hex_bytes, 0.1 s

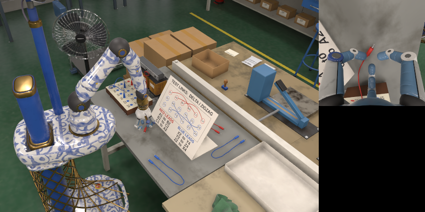R -79 1317 1345, 1 100 0, -98 1 19, 28, tips 0 -22 133, 19 11 133, -19 11 133. Base. Camera 1359, 1 65 76, 100 -1 0

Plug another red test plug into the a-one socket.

7FC8078277FC80D7FCCCF800800800800800800800800800800800800
